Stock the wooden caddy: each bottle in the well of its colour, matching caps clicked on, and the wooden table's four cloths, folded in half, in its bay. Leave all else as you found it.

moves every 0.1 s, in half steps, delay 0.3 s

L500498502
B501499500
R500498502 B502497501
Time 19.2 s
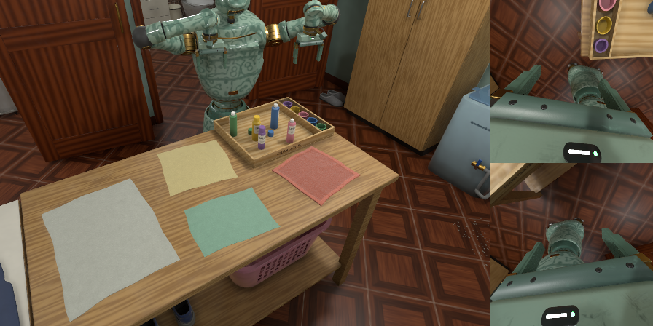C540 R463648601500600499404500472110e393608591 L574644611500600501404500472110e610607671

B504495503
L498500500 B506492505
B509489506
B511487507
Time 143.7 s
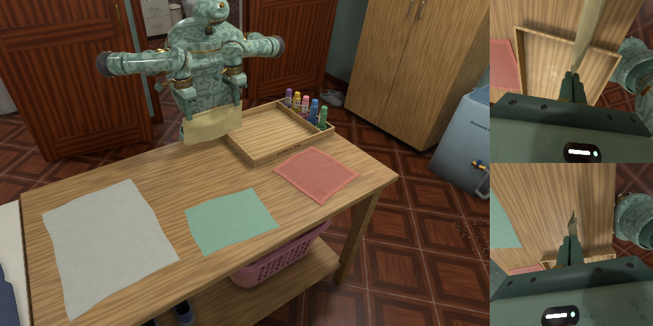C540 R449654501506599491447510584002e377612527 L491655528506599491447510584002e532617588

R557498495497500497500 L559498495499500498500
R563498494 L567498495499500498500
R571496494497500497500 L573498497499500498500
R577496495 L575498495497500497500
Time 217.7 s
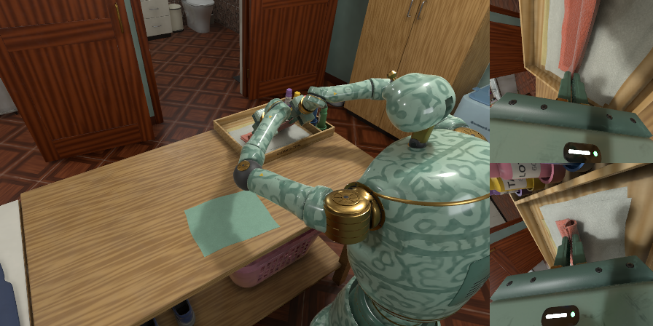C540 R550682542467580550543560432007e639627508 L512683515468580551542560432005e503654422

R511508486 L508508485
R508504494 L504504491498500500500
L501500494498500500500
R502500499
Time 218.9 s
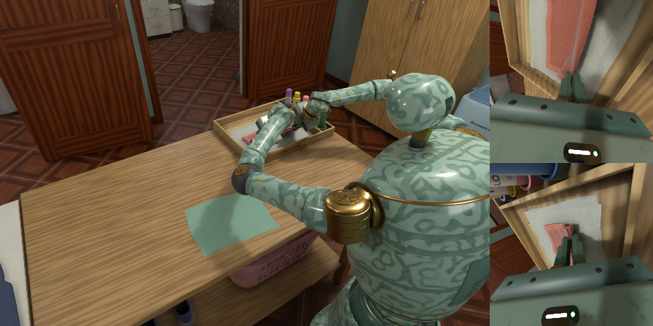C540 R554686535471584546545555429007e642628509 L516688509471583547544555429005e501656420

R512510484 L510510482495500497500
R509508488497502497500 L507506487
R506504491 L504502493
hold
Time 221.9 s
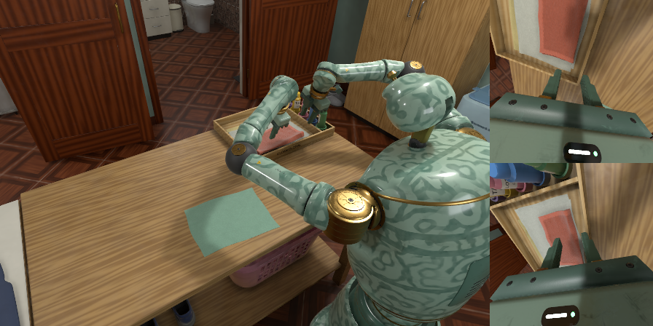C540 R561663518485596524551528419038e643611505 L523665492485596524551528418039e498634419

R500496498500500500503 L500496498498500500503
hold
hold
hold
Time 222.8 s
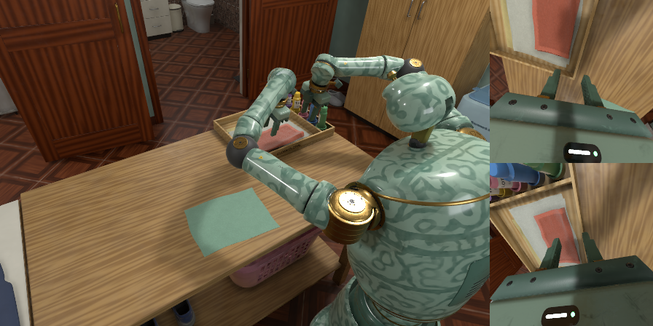C540 R562660516488598518552521417041e641609504 L523661490489598517552520417042e499629419

B497539501
B496546501
B495552501
B495558500
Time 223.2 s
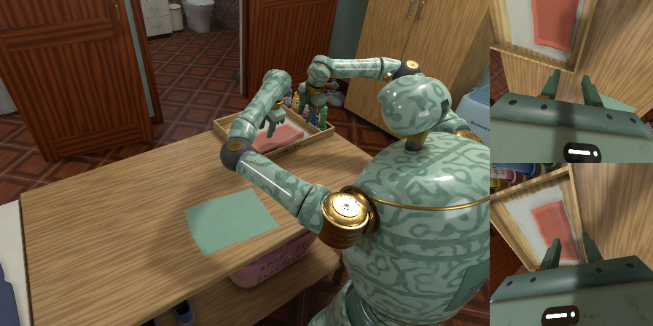C540 R556659512488598517552521417041e635609499 L518660486489598517552520417042e493629415

B495561500
B495563501
B494563501
B494561501
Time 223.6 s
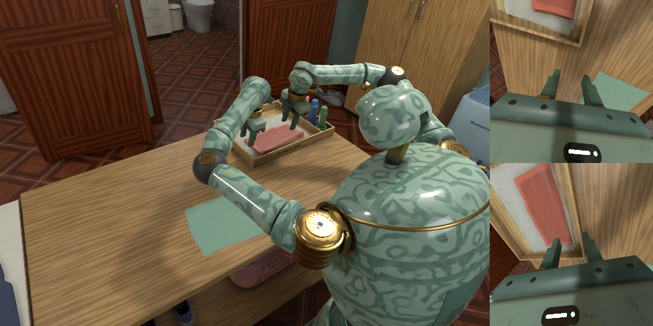C540 R538660498488598517552521417041e617609486 L500660472489598517552520417042e475629401

B495558501
B496553501
B496547500
B497539500
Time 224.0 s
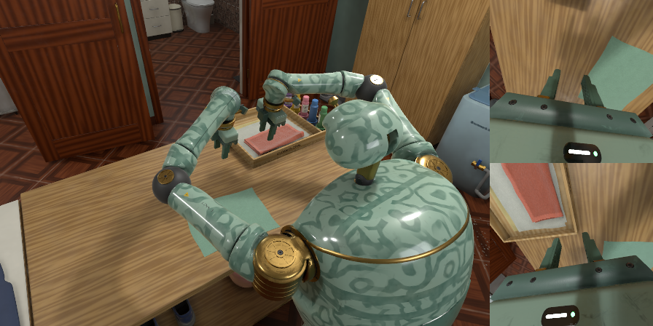C540 R516660482488598518552521417041e595609469 L478661455489598517552520417042e453629384

B497530500
B498520500
B499510500
hold
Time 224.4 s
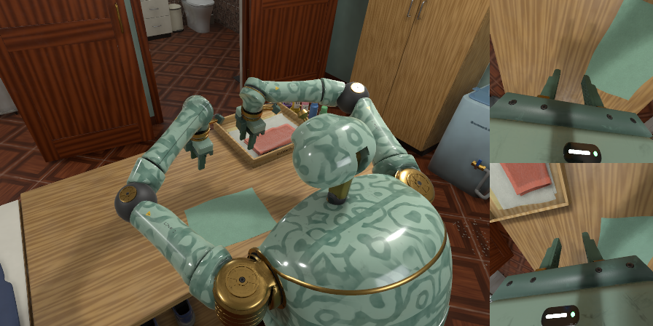C540 R499659469489598518552521418041e579609457 L461661442489598517552520417042e437629372

hold
hold
hold
hold
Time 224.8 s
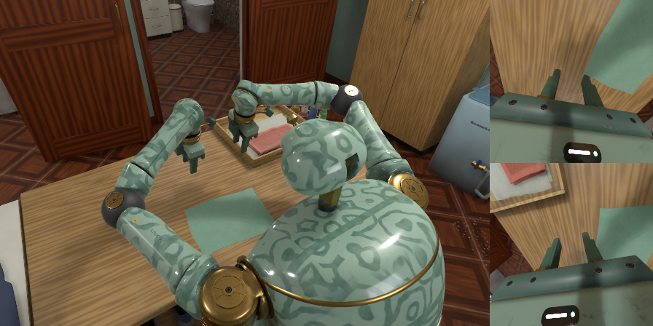C540 R495660466488598518552521417041e574609454 L457661439489598517552520417042e433629368

hold
R505500489498506500500 L502500499498506500500
R509502478498512500500 L503502497498512500500
R513504470497516497500 L503504497496516499500
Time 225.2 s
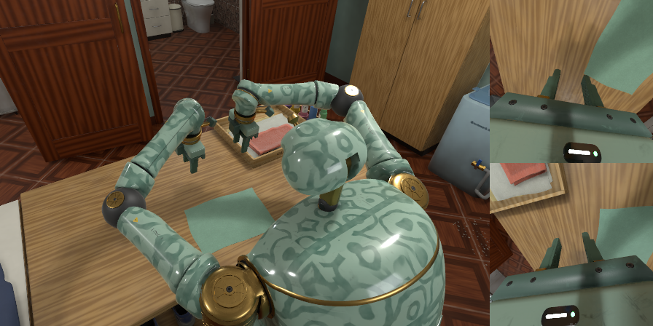C540 R495660466488598518552521418041e575609454 L457661439489598517552520417042e433629368

R515504464497518497500 L505504497496518499500
R516504459494522499500 L505506497494522499500
R519506453494524499500 L505506497495524497500
R520508451493526496500 L507506496495526497500
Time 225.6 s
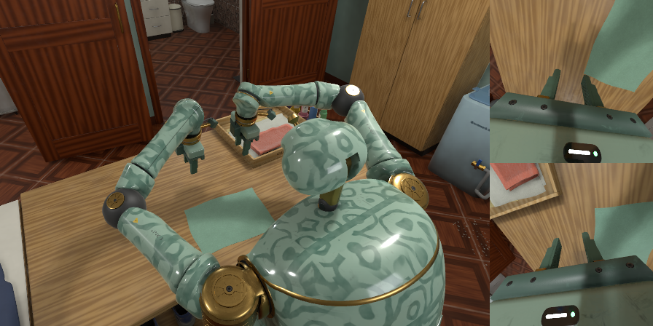C540 R497660462490598517546519413041e575609454 L457661439491598516546519413042e433630369

R520508449493528496500 L507506496494528499500
R520506449495528497500 L507508496494528499500
R518506449495528497500 L507508496494528499500
R516508450494528499500 L505508495494528499500
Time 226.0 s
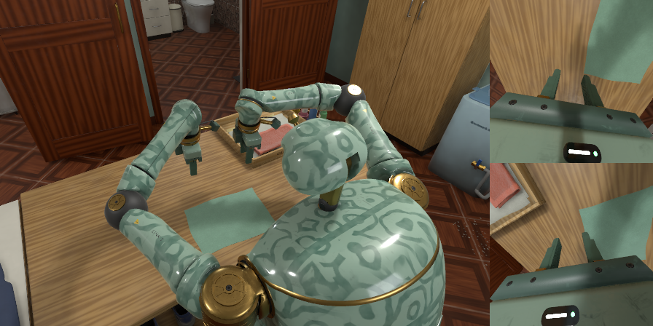C540 R501662453494599514531515406041e576609454 L459663439495599514531514406042e433633369

R513508454494526499500 L507508496494526499500
R512508456494526499500 L509510496496526499500
R510508457496526499500 L509510496496524501500
R506510456496526501500 L512510494496524501500
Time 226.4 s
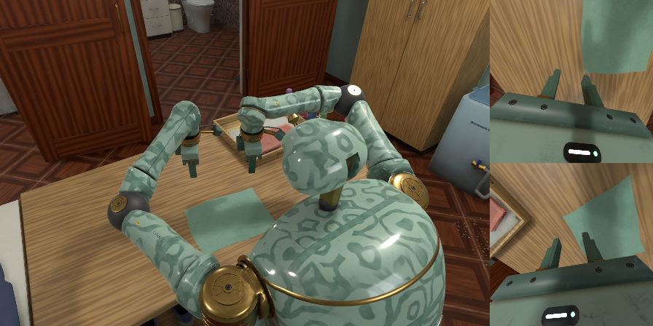C540 R504664442499599511510511401041e576609454 L460664438499600510510510401042e434635370

R505512454496526501500 L514510495496526499500
R505514454496526499500 L514512495496528499500
R502512455496526499500 L515512495496528499500
R500514455496526501500 L517512496498526501500
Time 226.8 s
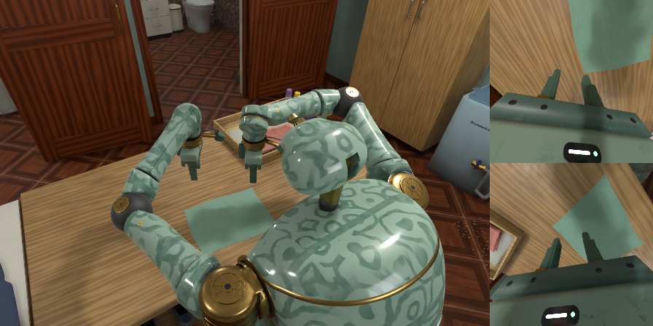C540 R506666433500600507491507401041e575611455 L462667437501600506491506401042e435637371

R500514457498526501500 L517514496498526501500
R497514458498528501500 L517514496498526500500
R495514462498528501500 L517514496496526499500e505506505
R494514466498526501500 L517514496498526501500e503498505
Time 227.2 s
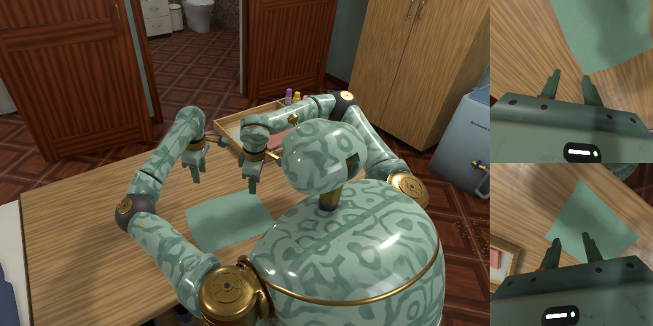C540 R507669424501600504472504404041e571615455 L465670436502600504471504404042e436639373

R493512470498524501500 L517514498498526501500e503498503
R490512473498526500500 L517512498498528500500
R487514474500528500500 L517514498498528500500
R487516476500530500500 L519518498500528500500
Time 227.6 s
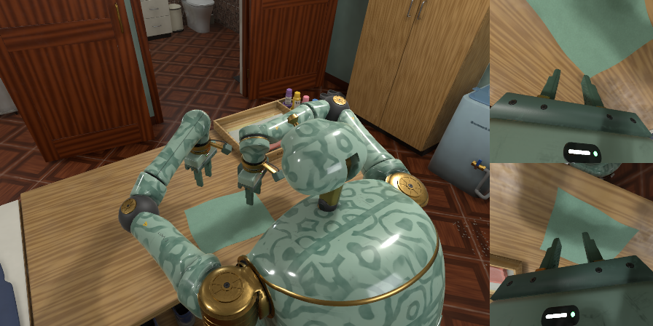C540 R506672415501600502453502412041e566619454 L468673436502600501453502412042e437641374

R485516476500530502500 L521518499500530500500
R485518476500530502500 L521518499500530500500
R485518478500530502503 L518516500498530500500e509506506
R484518480500528500500 L518516500498528501500e509504506
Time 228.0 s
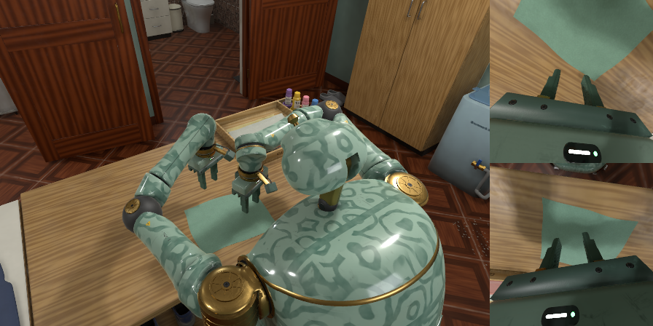C540 R503675410501600501436502424041e561622453 L472677436502600499436501423042e439643375

R484516482500526500500 L518516500500528502503e510510509
R486516482500524500500 L516516500500526500500e511518507
R487514485500522502500 L515512499498522500500
R491510488500518502500 L513510499498516500500
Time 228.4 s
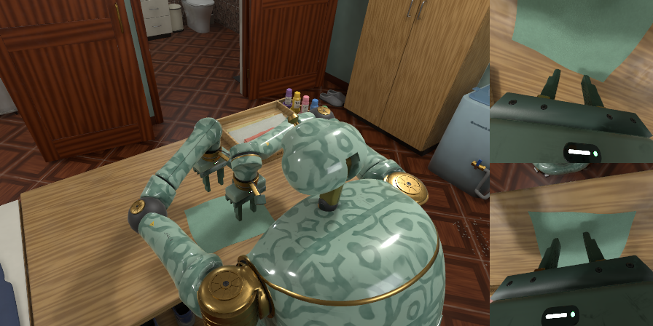C540 R500679405500600501420501440044e556626451 L476680436502600498420500439042e441646377

R494506490500512500500 L510508500500512500500
R495504495500506500500
L502500499500502500500
hold
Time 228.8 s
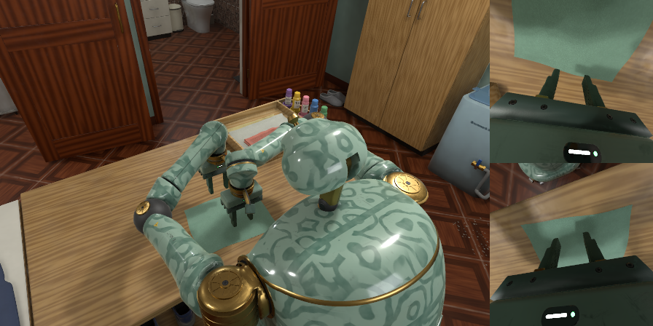C540 R497683402500600500411500453044e553629449 L479683436501600497411500453045e443649378

hold
R500510498 L500510498
R499522498 L500522498502500500500
R497532495 L500532498
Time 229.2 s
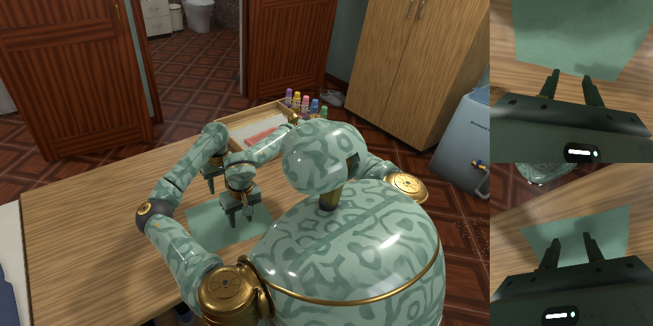C540 R496683402500600500410500456044e552630449 L480684436501600497410500456045e444650378

R497536495 L499536498502500500500
R499536498e496530499 L500536498
R499532498 L500532498
R499524498 L502524499501500502500
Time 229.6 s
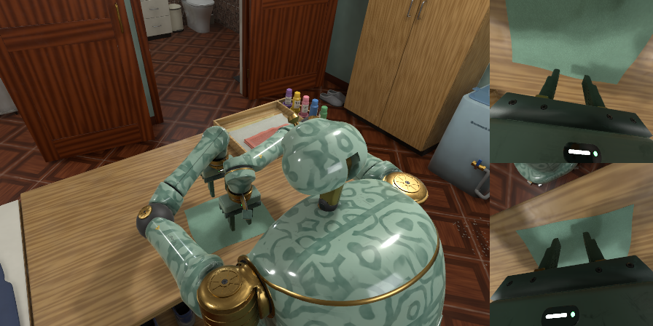C540 R496688401500600500410500456044e551633449 L480688436501600497410500456045e444653377

R500518498 L500518498
R500514498 L500514498
R500512500 L500512500
R500510500 L500510500
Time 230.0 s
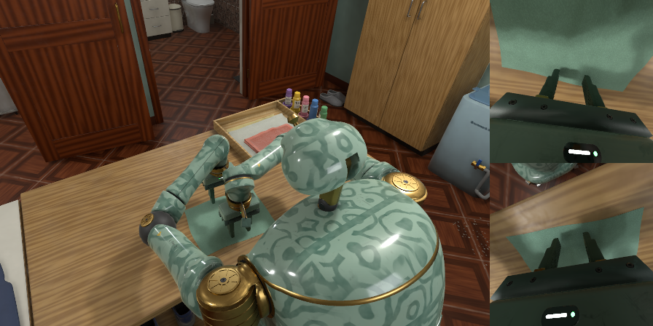C540 R495694401500600500410500456044e551638448 L480695436501600498410500456045e444659376

R502506499 L502506500
R502504499 L500504498500500500497
L500504498498500500490
hold
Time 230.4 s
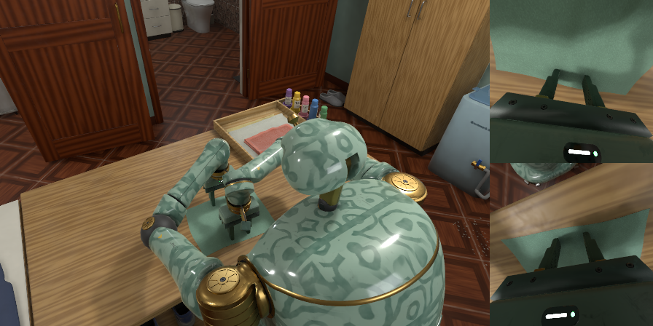C540 R495697401500600500410500456044e551640448 L480698436500600499410500456044e445661376

L500504500500500500509
hold
hold
hold
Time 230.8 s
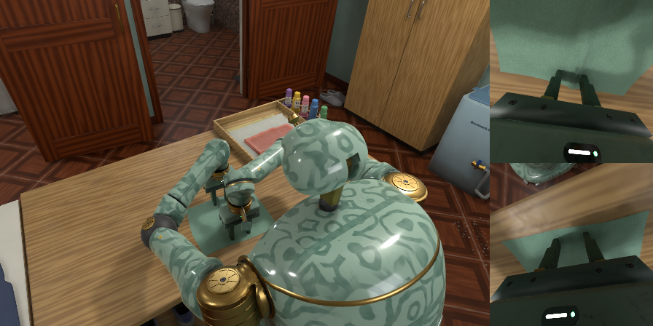C540 R495697401499600500410499456044e551640448 L480698436501600498410500456034e445662376

R500504500500500498495 L500504498498500500496
hold
hold
R502504500500500500500
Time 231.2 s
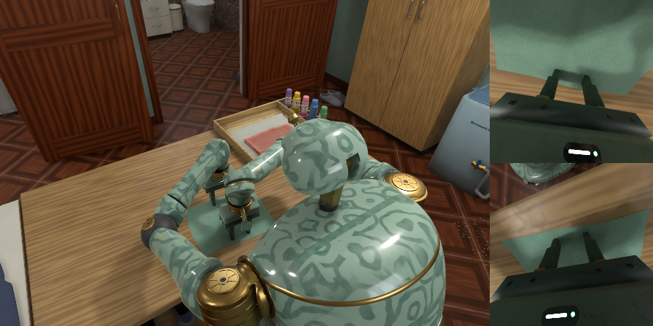C540 R495697401499600500410500456044e551640448 L480698436501600499410500456043e445662376

R502504500500500500495 L499504498500500502494
hold
hold
R502504500500500498494 L500504500498500500495
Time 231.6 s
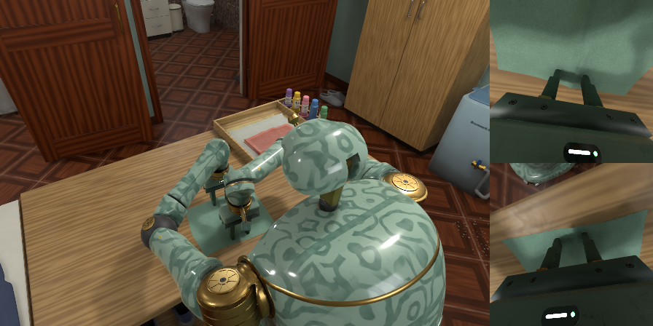C540 R495697401499600500410499456034e551640448 L480698436501600499410500456034e445662376

hold
hold
hold
R500504498500500500495 L499504498500500500495
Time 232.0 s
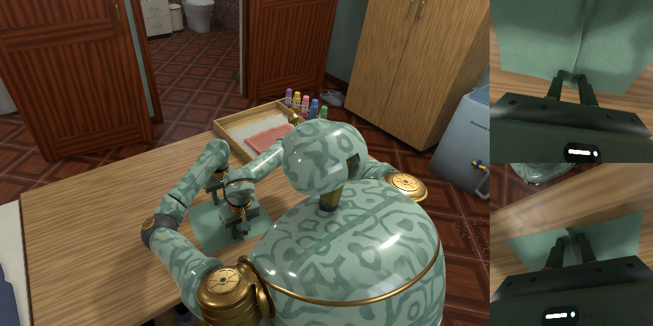C540 R495697401500600500410500456028e551640448 L480698436501600499410500456029e445662376

hold
hold
R502504500
R502504500500500498495 L500504500498500501495
hold
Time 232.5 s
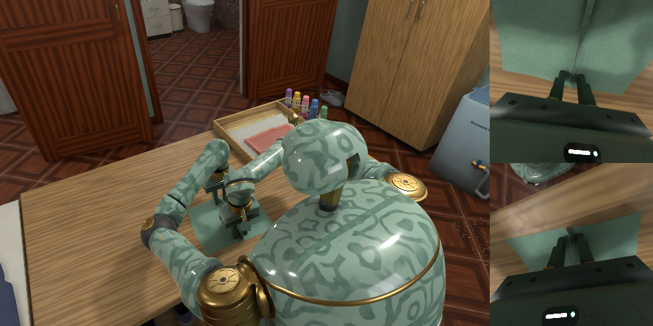C540 R495697401499600500410499456024e551640448 L480698436501600499410500456024e445662376

hold
L500504498500500500500
R500504500500500500495 L500504498500500500495
hold
hold
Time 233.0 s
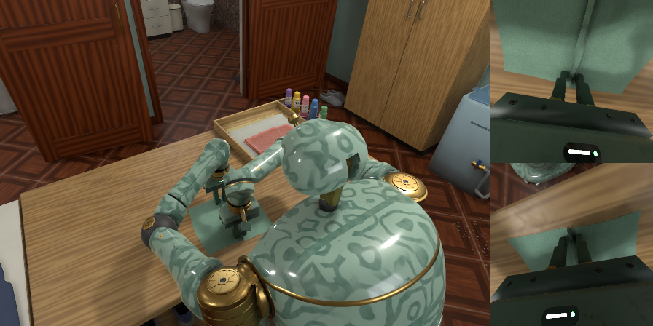C540 R495697401500600500410500456019e551640448 L480698436500600498410500456019e445661376

hold
R502504500500500500493 L498504500500500500493
R502504500500500500493 L498504500500500500493
R502504499500500498495 L499504498498500500495
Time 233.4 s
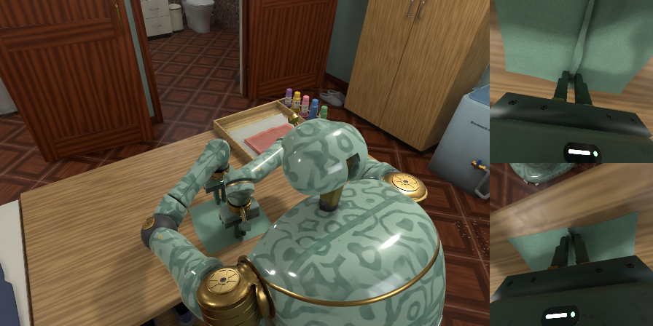C540 R495697401499600500410500456014e551640448 L480698436501600499410500456014e445662376

hold
hold
L500504500
hold
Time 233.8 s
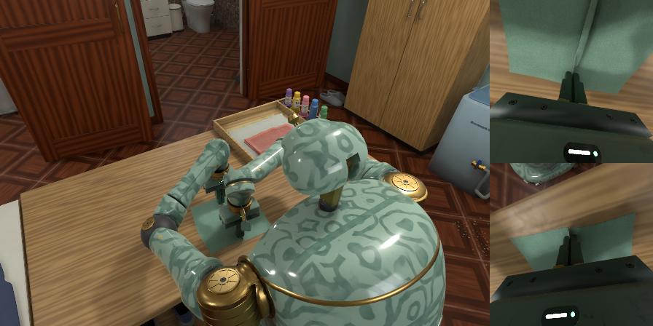C540 R495697401500600500410500456002e551640448 L480698435501600499410500456003e445662376

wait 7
R500492500 L500492500
R500478500 L500480498
R500462498 L500464498e497478505
R503456497 L500454498
R500452498 L500450500
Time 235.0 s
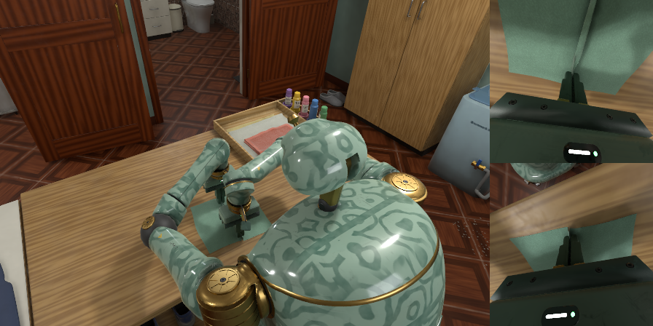C540 R495696401500600500410500456002e550639448 L480697436501600498410500456003e445661376

R500450500 L500448500
R502448500 L500448500
R504448501500498500500 L500448500500498500500
R503446503500496500500 L500446500502496500500e492442500
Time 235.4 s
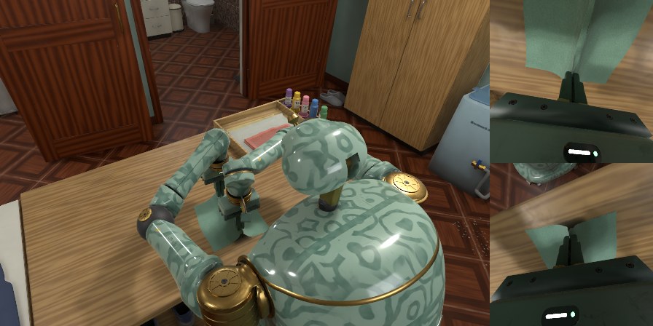C540 R495687401500600500410500456002e551634448 L480688436501600498410500456003e444654377

R503446505500494500500 L498444501502494500500
R505448505500492500500 L496446501500494500500
R506456508500490500500 L496454501500492500500
R510462511500488500500 L494462501500488500500
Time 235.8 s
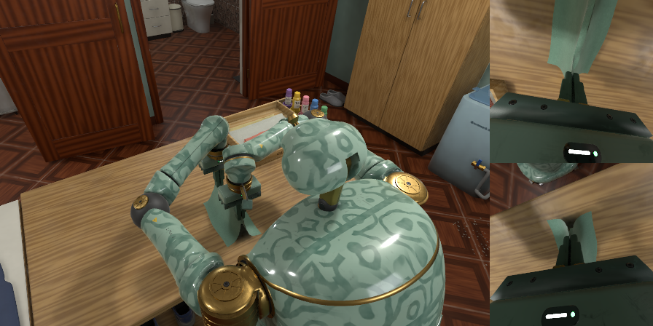C540 R496675402500600500411500454002e551626448 L479676436500600499411500454003e442644378

R511468513500484500500 L491468502500482500500
R514474520500478498500 L489472504500478498500
R515476524500474498500 L486474505500474498500
R516478526500474498500 L486478505502474500500
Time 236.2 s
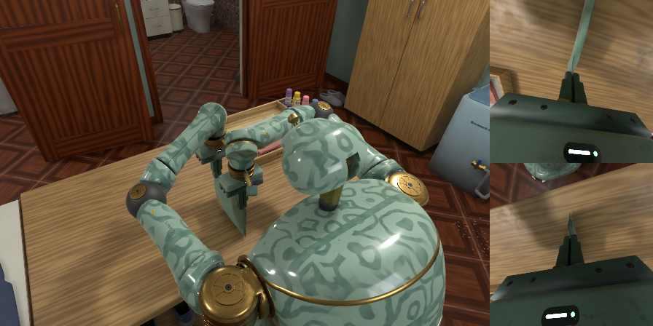C540 R497666403500600500415500447002e554619448 L478667436501600499415500447003e442634378

R516480526500474498500 L487482503502474500500
R514484526500474498500 L487484501502474499500
R513488526502476499500 L487486501502474499500
R513490526502476499500 L489488502502476499500
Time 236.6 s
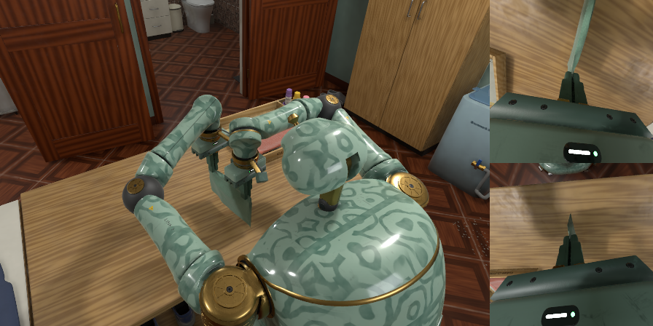C540 R500661409501600501426501432002e559615450 L475662437501600500426501432003e441628377

R512490527502476499500 L491490502502476499500
R512490527502476499500 L492490500502476499500
R510492527502476499500 L492492500502476499500
R510492527502476499500 L492492500504476499500
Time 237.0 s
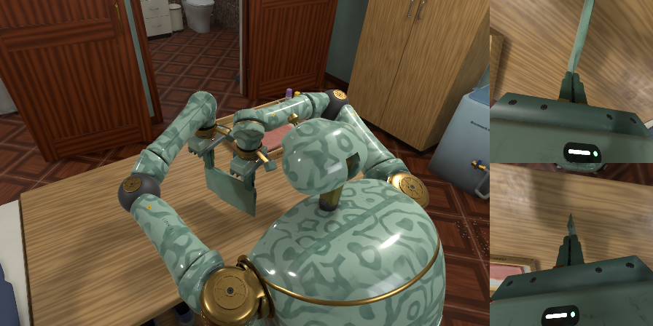C540 R503659415502600502440503420002e564611451 L473660438503600501440503420003e440625375

R510494529502478499500 L492494500504476499500
R508494529502476499500 L492494500504476499500
R508496529502476499500 L494494499504476499500
R507496530504476499500 L494496499504476501500
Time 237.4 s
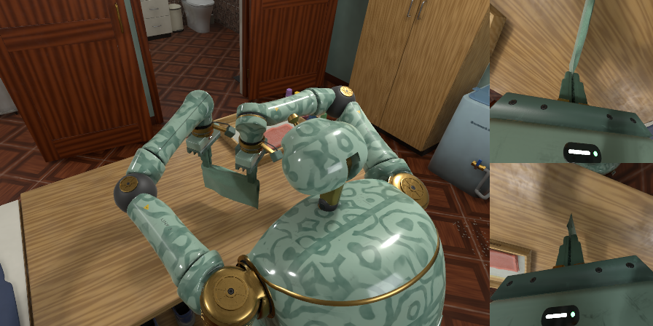C540 R505657421502600504455505411002e568609452 L471658438503600504456505411003e439623374

R505496530504476499500 L494496499504476501500
R505496530505476497500 L496496499504478499500e493502494
R503496531505476497500 L496496499504478499500
R503496531506476499500 L494496499504476499500e493506494
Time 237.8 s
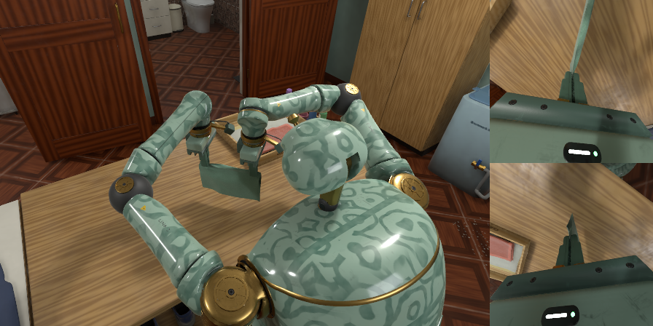C540 R506657428502600507472507404002e572607452 L470657438503600507472508404003e437622372

R503496531506476501500 L496494499506476499500
R501496529506478499500 L499496498506476501500
R501496531506478499500 L499498498506476501500
R499498533506476499500 L498498500506476499500
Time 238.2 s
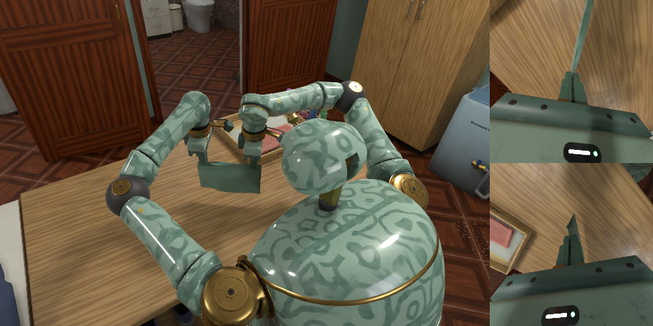C540 R506656435501599511490511401002e575605452 L469657438502599511489511401003e436622371

R497498532506476499500 L498498500506476499500
R497500532508476502500 L500498498506476501500
R497498532508476502500 L500498498508476502500
R497498532508476502500 L500498498508476502500
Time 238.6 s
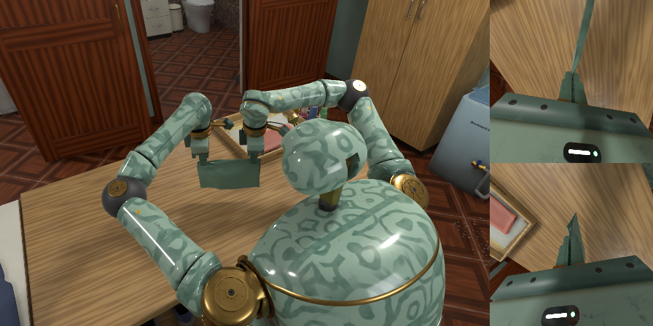C540 R506656442499599516507516401002e577604452 L468656438500599516507516402003e435622369

R493498531508476502500 L500498498508476502500
R491500531508476502500 L502498499507474504500
R490498533507474504500 L502498499507472504500
R490498535509472504500 L504498499507472504500
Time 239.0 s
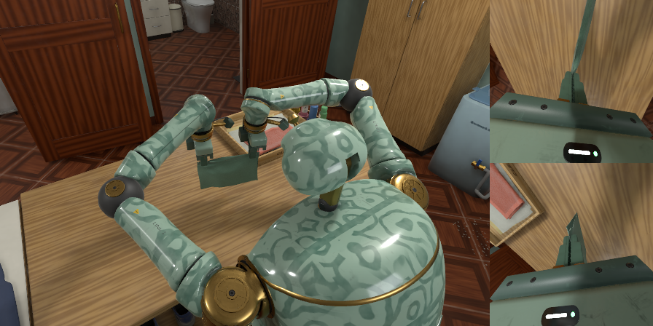C540 R505656449495598520525521405002e579604453 L468656438495598521524521405003e434620367

R488498534509472504500 L504498499509474504500
R489498528507478504500 L504498499507478504500
R491498521505484503500 L504498499505482503500
R497500512504490501500
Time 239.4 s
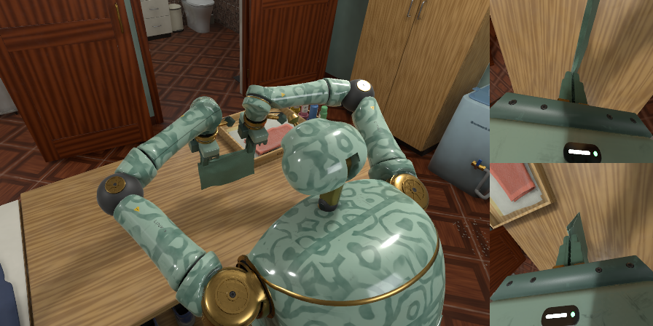C540 R502655456488596524542527414002e581605453 L469656438488596525542527414003e434617367

hold
L500500498500500500500
R500498498
hold
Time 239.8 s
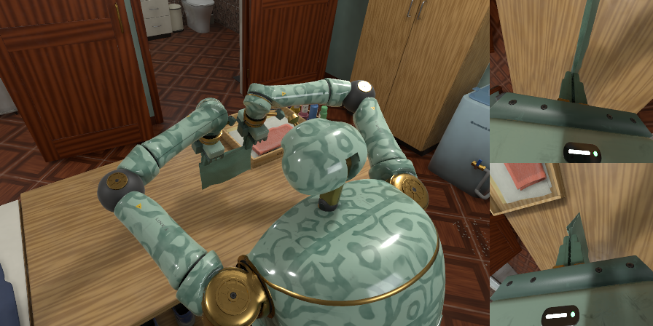C540 R501655460484595526551531419002e582606454 L470656438484595526550531419003e435615367

hold
hold
hold
hold
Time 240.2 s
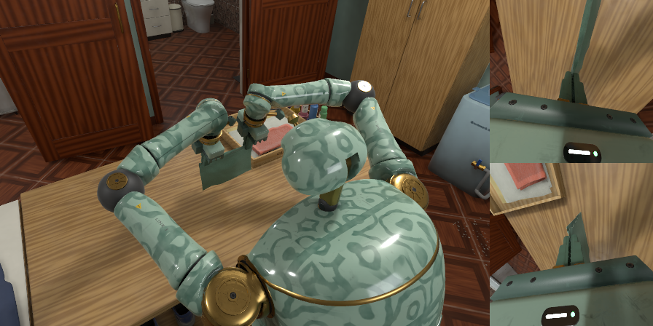C540 R501655460484595526551531419002e582606454 L470656438484595526550531419003e435615367

B501494500
B502484500
B503473499
B505463499
B506454499
